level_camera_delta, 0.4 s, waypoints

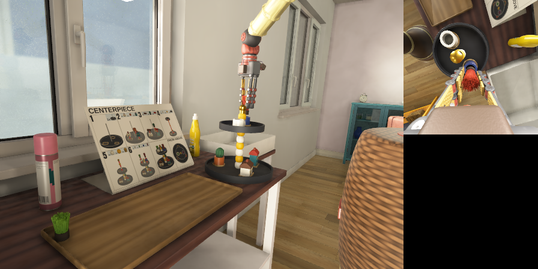R 200 62 1100, 0 100 0, -56 0 83, 33. Base. Camera 361, 1 19 98, 100 -4 0

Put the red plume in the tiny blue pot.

R500505499500500500499 B500500500
